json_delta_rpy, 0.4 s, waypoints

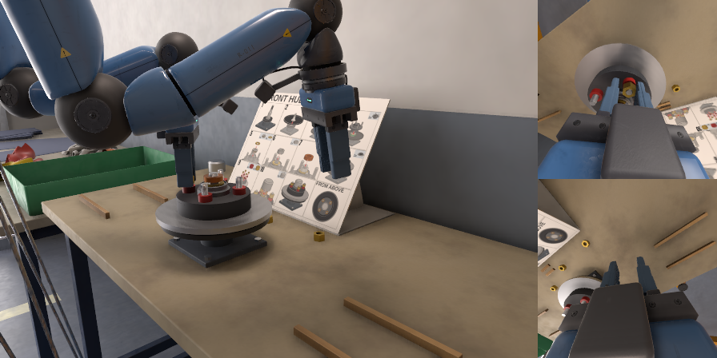R 462 -393 187, 14 -6 -99, -42 -91 0, 34. L 352 -123 137, 0 0 -100, 60 80 0, 30. Base. Camera -21 -810 341, 62 74 -26, 76 -65 -2

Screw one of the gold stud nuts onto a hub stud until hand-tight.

{"right": {"position": {"x": 0.6, "y": 0.5, "z": -0.3}}, "left": {"position": {"x": 2.6, "y": 1.3, "z": 2.1}, "rotation": {"roll": 0.0, "pitch": 0.0, "yaw": 22.4}}, "base": {"forward": -0.1, "left": -0.1, "turn_left": 0.0}}
